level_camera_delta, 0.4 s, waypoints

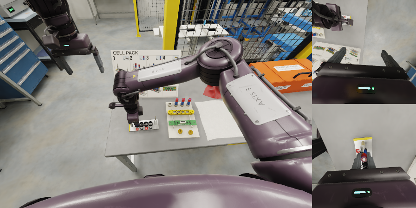R -108 561 307, 0 100 0, -11 0 99, 17. L -271 279 375, 0 100 0, -100 0 -10, 110. Base. Head -6 53. Camera 623, 0 80 60, 100 0 0

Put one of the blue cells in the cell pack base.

R500497499500500500483 L500500499500500500500 B500500500
